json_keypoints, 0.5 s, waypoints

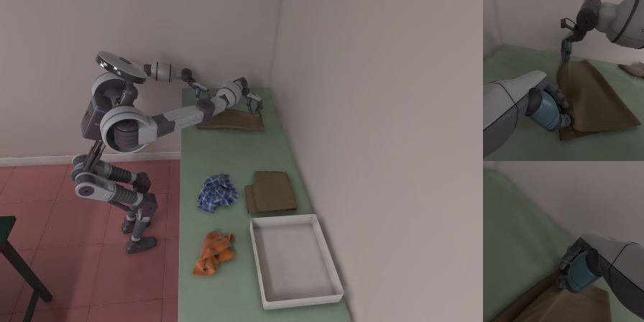R 1004 163 36, -3 -13 -99, 97 -24 0, 16, tips 21 40 153, 30 77 155, 6 76 155. L 688 383 36, -21 -68 -70, -96 29 1, 17, tips 21 -40 154, 30 -77 155, 6 -77 154. Base. Camera 30 -1538 1371, 34 64 -69, 91 -42 6
{"right": {"points": [1007.4, 179.1, 155.4, 986.3, 167.6, 36.4, 1021.4, 158.9, 36.5], "thumb": [20.9, 39.9, 153.2], "index": [30.0, 76.6, 154.6], "middle": [6.0, 76.3, 154.6]}, "left": {"points": [712.8, 464.6, 119.5, 670.2, 387.8, 35.7, 705.2, 377.3, 35.5], "thumb": [20.9, -39.5, 153.6], "index": [30.2, -76.6, 154.7], "middle": [5.7, -76.5, 154.3]}, "base": [0.0, 0.0, 0.000]}

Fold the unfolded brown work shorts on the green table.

{"right": {"points": [1007.4, 178.8, 155.3, 982.3, 168.3, 36.4, 1025.4, 157.6, 36.5], "thumb": [20.9, 36.1, 153.2], "index": [30.0, 80.4, 154.7], "middle": [6.0, 81.0, 154.7]}, "left": {"points": [712.8, 464.5, 119.5, 666.7, 388.8, 35.7, 708.7, 376.2, 35.5], "thumb": [21.8, -35.7, 153.6], "index": [30.2, -80.3, 154.8], "middle": [5.7, -80.4, 154.4]}}
